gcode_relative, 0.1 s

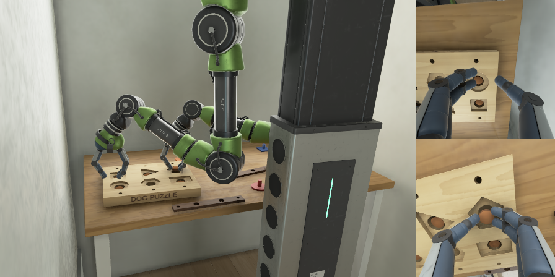R 389 273 52, 0 0 -100, -14 -99 0, 19, tips 0 -19 145, 12 18 147, -12 18 147. L 255 515 102, 0 -1 -100, 11 99 -1, 31, tips 0 25 146, 12 -23 146, -12 -24 147. Base. Camera -799 534 563, 90 -30 -31, -30 -95 4

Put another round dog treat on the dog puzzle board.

T1 G91 G1 X0.0 Y0.0 Z3.0 A0.0 B0.0 C0.0 S21.9
T1 M100 (thumb) 0.0 -1.3 0.5
T1 M100 (index) 0.0 1.3 0.3
T1 M100 (middle) 0.0 1.3 0.3
T2 G91 G1 X0.0 Y0.0 Z0.0 A0.0 B0.0 C0.0 S31.5
